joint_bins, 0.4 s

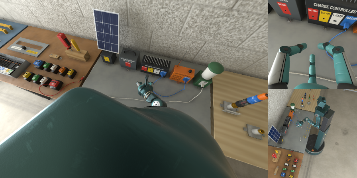R joints -12 -15 130 62 -75 82, 379 206 81, 55 45 -71, 27 -89 -36, 37, tips 0 -27 153, 23 13 152, -23 13 152. Torso joints 646. Base. Head 41 64. Camera 76 41 720, 33 29 -90, 66 -75 0

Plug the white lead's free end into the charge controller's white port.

98 127 125 152 111 167 64 128 128 128 128 128 128 128 128 128 128 128 128 128 128 128
